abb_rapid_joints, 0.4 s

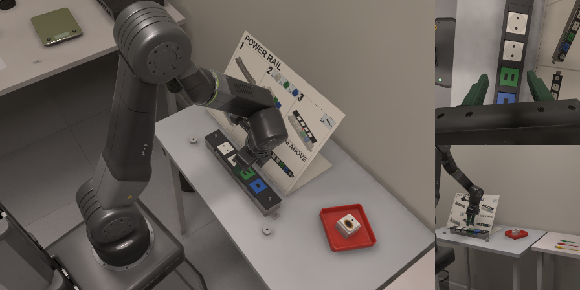R joints 13 29 102 22 53 58, 437 -83 100, 5 30 -95, 100 6 7, 63. Torso joints 425. Camera -56 -481 1005, 42 44 -80, 72 -69 0
MoveAbsJ [13.5,29.2,101.6,22.5,52.7,58.4], vmax, fine, tool0;
g_MoveTo 63.1;
Set_torso [424.7];

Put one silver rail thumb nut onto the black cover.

MoveAbsJ [20.6,27.7,104.0,11.5,50.8,16.0], vmax, fine, tool0;
g_MoveTo 49.1;
